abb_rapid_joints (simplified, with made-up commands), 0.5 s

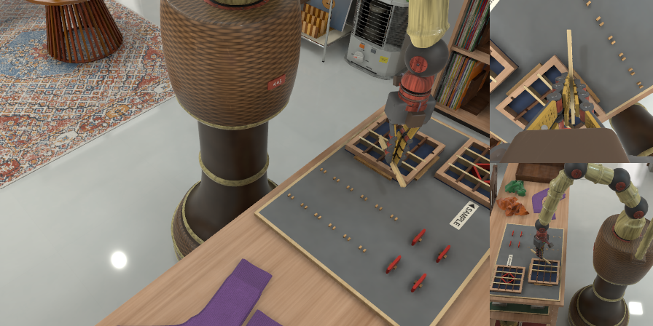R joints -10 40 26 99 -3 15 45, 541 86 80, 0 -1 -100, -53 -85 1, 5. Torso joints 394. Base. Camera 918 -680 843, -55 44 -71, 63 78 0
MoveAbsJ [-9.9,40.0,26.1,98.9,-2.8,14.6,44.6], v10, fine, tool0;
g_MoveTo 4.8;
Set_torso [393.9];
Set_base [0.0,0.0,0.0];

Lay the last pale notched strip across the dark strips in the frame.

MoveAbsJ [-21.1,39.5,27.0,99.8,-0.3,13.6,21.8], v300, fine, tool0;
g_MoveTo 0.0;
Set_base [0.0,0.1,0.0];
